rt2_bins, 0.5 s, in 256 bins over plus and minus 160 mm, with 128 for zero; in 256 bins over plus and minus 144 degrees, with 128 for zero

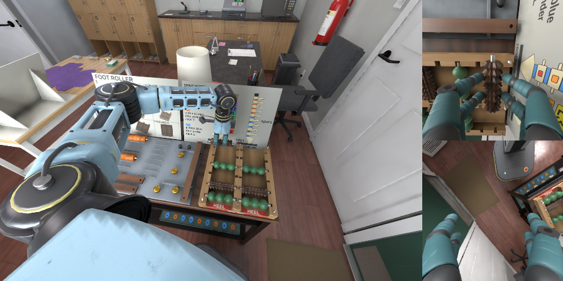R 316 -301 315, 0 0 -100, 16 99 0, 112, tips 19 -66 131, 19 66 131, -19 66 131, -19 -66 131. L 503 243 104, -1 0 -100, 91 41 -1, 28, tips 19 22 131, 19 -22 131, -19 -22 131, -19 22 131. Base. Head 33 49. Camera 119 43 603, 55 36 -75, 55 -84 0

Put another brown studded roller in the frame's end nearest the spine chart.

0 128 127 128 128 128 128 0 128 128 128 128 128 128 128 128 128 128 128 128 170 52 125 128 128 128 225 128 128 128 128 128 128 128 128 128 128 128 128 128 128 128 128 128
